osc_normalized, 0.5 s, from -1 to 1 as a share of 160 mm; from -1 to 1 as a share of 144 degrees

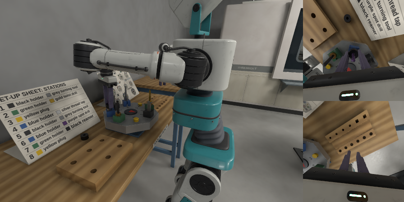R 362 -361 193, 0 0 -100, -58 -81 0, 24. L 507 72 150, 0 0 -100, 92 -40 0, 36. Base. Camera -45 691 472, 40 -85 -35, -90 -43 2

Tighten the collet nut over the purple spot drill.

[0.000, 0.000, 0.000, 0.000, 0.000, 0.000, 0.63, -0.002, -0.001, -0.002, 0.000, 0.000, -0.442, 1.00, 0.000, 0.000, 0.000]
